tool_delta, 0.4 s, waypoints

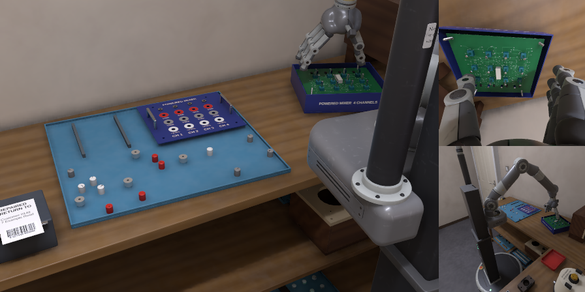R 341 610 1415, -4 99 16, -100 -3 -8, 152, tips 0 -90 177, 30 91 178, 0 88 179, -30 93 177. Base. Camera 1549, 0 55 84, 100 0 0

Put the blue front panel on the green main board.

R500511487501501499484t500510498i500487500m500490500r500485501 B500500500
